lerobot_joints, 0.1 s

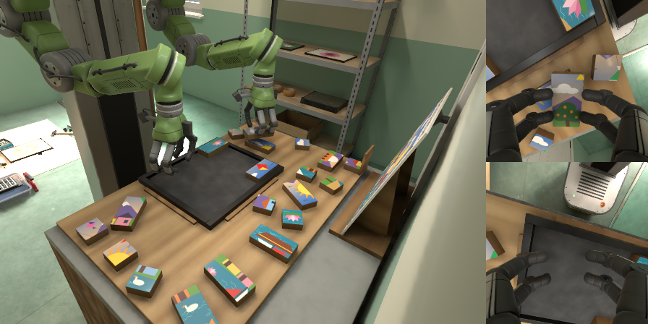R joints -14 -44 79 72 130 135 36, 387 -121 898, 1 1 -100, -30 96 1, 48, tips 18 -32 130, 18 32 131, -18 32 130, -18 -32 131. L joints -4 -31 77 62 53 -139 27, 442 171 909, 0 1 -100, -86 51 0, 38, tips 18 27 130, 18 -27 130, -18 -27 130, -18 26 130. Torso joints 748. Base. Camera 883 -511 1323, -49 68 -55, 79 61 5
{"right_j1.pos": -13.8, "right_j2.pos": -43.5, "right_j3.pos": 78.6, "right_j4.pos": 71.7, "right_j5.pos": 129.8, "right_j6.pos": 135.2, "right_j7.pos": 36.2, "right_grip.pos": 38, "right_thumb_x.pos": 18.4, "right_thumb_y.pos": -32.2, "right_thumb_z.pos": 130.5, "right_index_x.pos": 18.4, "right_index_y.pos": 32.1, "right_index_z.pos": 130.5, "right_middle_x.pos": -18.4, "right_middle_y.pos": 32.1, "right_middle_z.pos": 130.5, "right_ring_x.pos": -18.4, "right_ring_y.pos": -31.7, "right_ring_z.pos": 130.5, "left_j1.pos": -4.4, "left_j2.pos": -30.7, "left_j3.pos": 76.8, "left_j4.pos": 62.1, "left_j5.pos": 52.6, "left_j6.pos": -138.7, "left_j7.pos": 26.7, "left_grip.pos": 30, "left_thumb_x.pos": 18.4, "left_thumb_y.pos": 27.1, "left_thumb_z.pos": 130.5, "left_index_x.pos": 18.4, "left_index_y.pos": -26.6, "left_index_z.pos": 130.2, "left_middle_x.pos": -18.4, "left_middle_y.pos": -26.6, "left_middle_z.pos": 130.3, "left_ring_x.pos": -18.4, "left_ring_y.pos": 26.4, "left_ring_z.pos": 130.3, "t1.pos": 748.4, "forward.pos": 0.0, "left.pos": 0.0, "turn_left.pos": 0.0}

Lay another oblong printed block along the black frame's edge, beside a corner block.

{"right_j1.pos": -5.2, "right_j2.pos": -42.7, "right_j3.pos": 76.3, "right_j4.pos": 74.0, "right_j5.pos": 127.9, "right_j6.pos": 137.2, "right_j7.pos": 48.0, "right_grip.pos": 38, "right_thumb_x.pos": 18.4, "right_thumb_y.pos": -31.8, "right_thumb_z.pos": 130.5, "right_index_x.pos": 18.4, "right_index_y.pos": 32.2, "right_index_z.pos": 130.5, "right_middle_x.pos": -18.4, "right_middle_y.pos": 32.2, "right_middle_z.pos": 130.5, "right_ring_x.pos": -18.4, "right_ring_y.pos": -31.0, "right_ring_z.pos": 130.5, "left_j1.pos": -7.6, "left_j2.pos": -29.9, "left_j3.pos": 81.0, "left_j4.pos": 54.8, "left_j5.pos": 50.1, "left_j6.pos": -134.7, "left_j7.pos": 51.6, "left_grip.pos": 18, "left_thumb_x.pos": 18.4, "left_thumb_y.pos": 22.1, "left_thumb_z.pos": 128.5, "left_index_x.pos": 18.4, "left_index_y.pos": -19.1, "left_index_z.pos": 127.6, "left_middle_x.pos": -18.4, "left_middle_y.pos": -19.1, "left_middle_z.pos": 127.7, "left_ring_x.pos": -18.4, "left_ring_y.pos": 20.0, "left_ring_z.pos": 127.9, "t1.pos": 748.5, "forward.pos": 0.0, "left.pos": 0.0, "turn_left.pos": 0.0}
